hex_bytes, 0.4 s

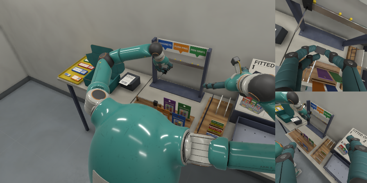R 295 476 571, -2 54 84, 95 -24 18, 126, tips 0 -75 146, 12 74 147, -12 74 147. L 118 720 988, 26 87 42, 95 -16 -26, 14, tips 0 17 144, 12 -20 147, -12 -9 144. Base. Camera 983, -5 67 74, 100 7 0

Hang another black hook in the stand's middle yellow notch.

800800800800800800000800800800800800800800800800AF2A9B75780B7E6801FEC800800800800800800800800800800800800
